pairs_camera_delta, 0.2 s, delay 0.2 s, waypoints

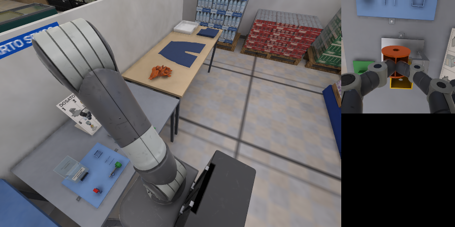R -374 36 795, -3 67 74, -90 -34 27, 0, tips 0 -15 175, 30 98 175, 0 5 176, -30 101 174. Camera 908, 0 -62 -79

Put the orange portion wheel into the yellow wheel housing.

position x=+15 y=-57 z=+33 rotation rx=-1.2 ry=-0.6 rz=+0.4 thumb thumb_x=+0 thumb_y=+7 thumb_z=-3 index index_x=+0 index_y=-1 index_z=+1 middle middle_x=+0 middle_y=-10 middle_z=-4 ring ring_x=+0 ring_y=-5 ring_z=+2
